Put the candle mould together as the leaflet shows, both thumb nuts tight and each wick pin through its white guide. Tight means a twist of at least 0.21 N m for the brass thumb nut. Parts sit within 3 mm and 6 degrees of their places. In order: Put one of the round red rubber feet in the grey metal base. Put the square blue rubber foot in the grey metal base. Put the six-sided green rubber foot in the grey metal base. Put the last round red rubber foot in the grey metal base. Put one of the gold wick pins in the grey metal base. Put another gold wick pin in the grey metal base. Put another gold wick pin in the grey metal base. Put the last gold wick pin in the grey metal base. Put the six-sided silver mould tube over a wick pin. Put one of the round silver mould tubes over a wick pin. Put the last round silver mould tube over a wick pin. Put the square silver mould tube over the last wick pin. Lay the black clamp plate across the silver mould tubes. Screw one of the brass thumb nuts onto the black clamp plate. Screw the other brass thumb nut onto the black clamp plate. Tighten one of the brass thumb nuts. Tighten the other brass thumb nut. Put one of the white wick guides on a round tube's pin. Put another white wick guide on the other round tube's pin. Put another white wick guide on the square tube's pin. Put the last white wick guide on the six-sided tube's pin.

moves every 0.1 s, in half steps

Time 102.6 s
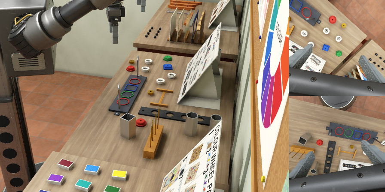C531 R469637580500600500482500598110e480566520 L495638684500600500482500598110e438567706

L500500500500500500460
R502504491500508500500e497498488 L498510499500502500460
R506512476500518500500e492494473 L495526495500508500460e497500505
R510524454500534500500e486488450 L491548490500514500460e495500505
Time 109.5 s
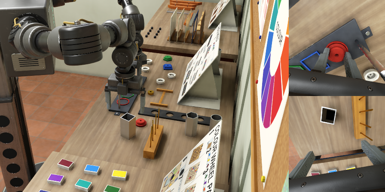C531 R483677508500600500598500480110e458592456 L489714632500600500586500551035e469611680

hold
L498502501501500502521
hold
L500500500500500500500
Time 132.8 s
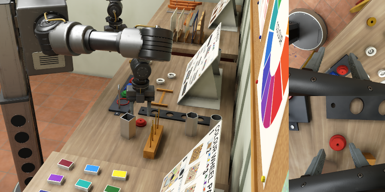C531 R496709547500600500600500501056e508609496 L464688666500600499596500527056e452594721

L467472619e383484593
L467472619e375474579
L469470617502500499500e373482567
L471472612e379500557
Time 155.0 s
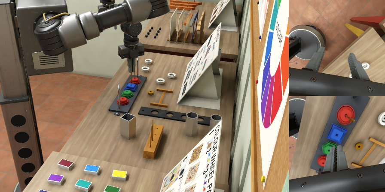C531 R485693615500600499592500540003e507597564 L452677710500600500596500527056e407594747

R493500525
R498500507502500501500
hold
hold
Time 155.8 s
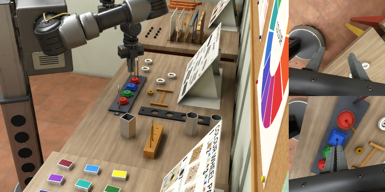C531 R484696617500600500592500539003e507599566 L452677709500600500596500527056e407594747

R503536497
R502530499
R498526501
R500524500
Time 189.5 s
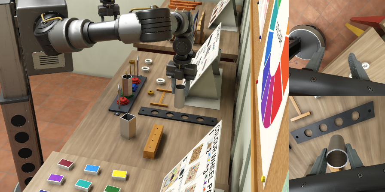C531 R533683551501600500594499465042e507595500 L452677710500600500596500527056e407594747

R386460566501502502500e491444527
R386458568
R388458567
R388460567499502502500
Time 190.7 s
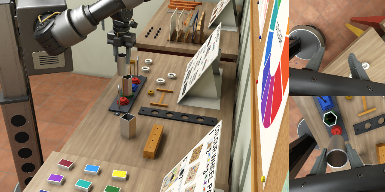C531 R476667585501600500593499463042e503571535 L452677710500600500596500527056e407594747

hold
R500500500
R498502501
R499520502
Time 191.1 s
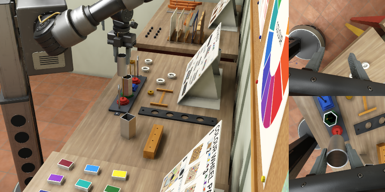C531 R476668585500600500593500462042e503572535 L452677709500600500596500527056e407594747

R500544500
R502568499
R502584499
R502590499
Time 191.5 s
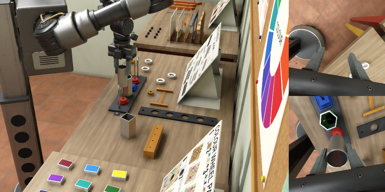C531 R477683585500600500593500463042e508584541 L452677709500600500596500527056e407594747

R500588500e523576529
R498574499
R499558498
R499542498
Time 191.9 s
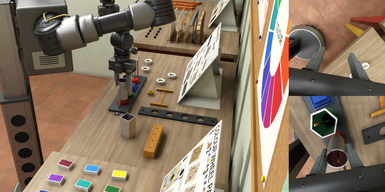C531 R477698585500600500593500462042e512598546 L452677710500600500596500527056e407594747

R499528498
R500514500
R500504500
hold
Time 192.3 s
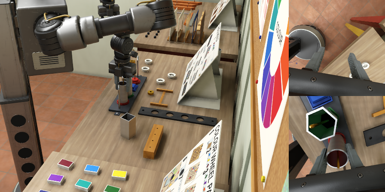C531 R477701585500600500593500462042e513602546 L452677710500600500596500527056e407594747

hold
R500500500500500500518
hold
hold
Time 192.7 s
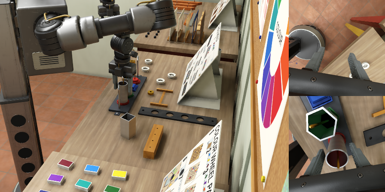C531 R477701585500600500593500462060e513602546 L452677709500600500596500527056e407594747

hold
R500496500
R500476500
R500450500
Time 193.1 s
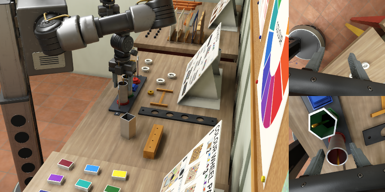C531 R477698585500600500593500462060e513601546 L452677710500600500596500527056e407594747

R499420498
R500402494e476406467
R508414477e477418446
R518440453e484448421
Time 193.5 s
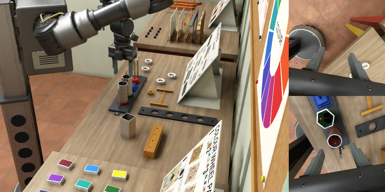C531 R478680582501600500593499462060e509583539 L452677710500600500596500527056e407594747

R535470419e491482386
R551488392e485492359
R554500375e468486349
R553500373e454496347
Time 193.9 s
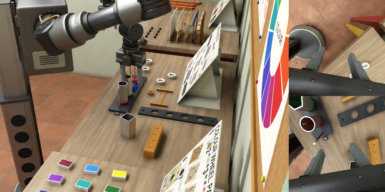C531 R488677559500600500593500463060e505580511 L452677709500600500596500527056e407594747

R553498373e447518342
R553500377e442536352
R553500379e436538370
R551500386e435534396
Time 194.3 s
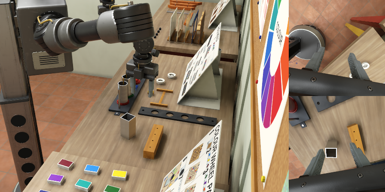C531 R499677533500600501593500463060e492586479 L452677709500600500596500527056e406594747

R539500410e450530427
R524500439
R515498471
hold
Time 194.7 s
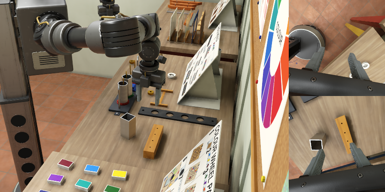C531 R504677522500600501593500463060e484591467 L452677709500600500596500527056e407594747

hold
hold
B502500501
B510500506
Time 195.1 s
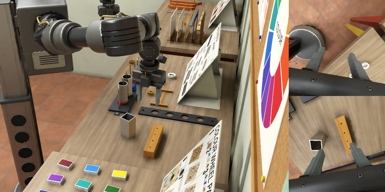C531 R504677522501600500593500463060e484591467 L452677710500600500596500527056e407594747

B525500515
B539501526
L510506506 B546502532
R510504507 B542502529
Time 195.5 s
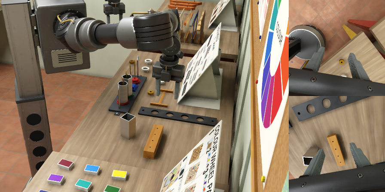C531 R525677535500600500595500469060e505591477 L460678719500600500594500534056e411594752

B530501519
R488494495 L490494494 B514501508
R485494490 L487492491 B503500496
B499500482
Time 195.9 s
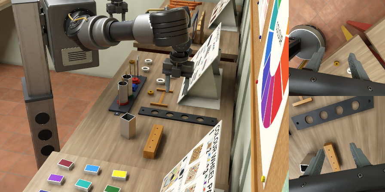C531 R530677539500600500596500471060e516591484 L462677722500600500594500535056e414594755

R499500496500500500500 B500500469
R506504500 L509502502 B500500458
B500500449
L501500498 B500500440
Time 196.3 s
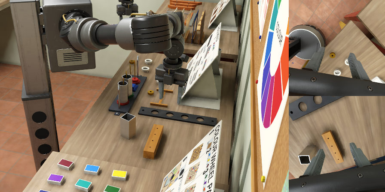C531 R523677524500600500591500459060e503591472 L479678714500600500597500523056e431594753

R495498495 B500500433
B500500426
R499500498 B500500423
B500500420
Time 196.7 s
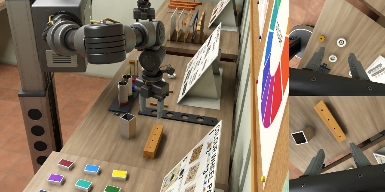C531 R503677500500600500580500440060e474591455 L502677695500600500600500501056e464594745

L502500499 B499500420
B499500421
B500500424
B500500429
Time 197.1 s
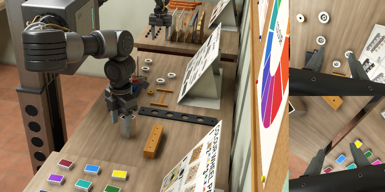C531 R478677481500600500564500423060e439591443 L522677671500600500598500478056e497593727

B500500436
B500500443
B500500453
R501500502 L499498502 B500500462
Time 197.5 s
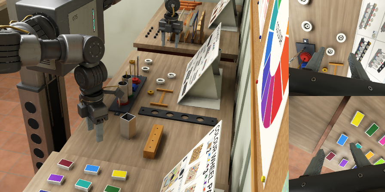C531 R459677471500600500551500414060e412591440 L532677651500600500593500463056e518593710

L499500502 B500500474
L499500502 B500500487
R503498503 L499502504
hold
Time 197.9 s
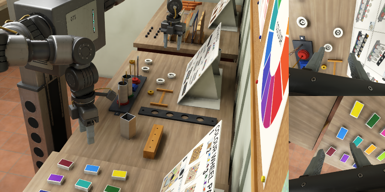C531 R455677470500600500548500412060e405591440 L534677647500600500591500460056e523594705

hold
hold
hold
hold
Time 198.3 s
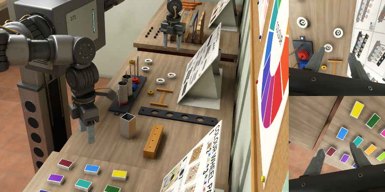C531 R455677470500600500548500412060e405591440 L534677647500600500592500460056e523594705

R500508500e500510500 L500510500e500510500
R501522502e500522500 L501522502e500522500
R500530500e500530500 L500530500e500530500
R500524500e500524500 L500522500e500524500
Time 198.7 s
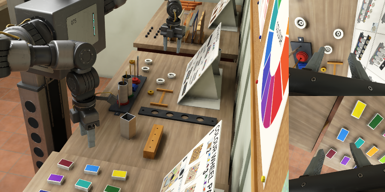C531 R455682470500600500548500412060e405595440 L534682648500600500592500460056e523598705

L500510500
hold
hold
hold
hold
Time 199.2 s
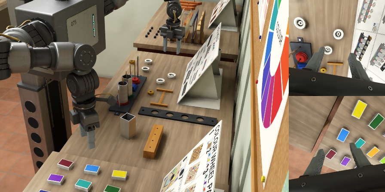C531 R455682470500600500548500412060e405596440 L534683648500600500592500460056e523599705

L512502511500498500504e493496504
L524504526e486494510
L531504535500498500500
L534506540500498500500
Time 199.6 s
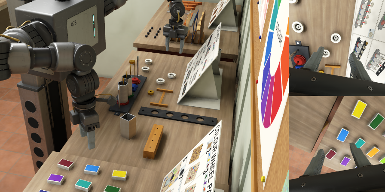C531 R455682470500600500548500412060e405596440 L538683652500600500592500461060e521599708

L542508553500496500500
L548508567502494499500
L557508590502494499500
L562510607502494499500e468526540
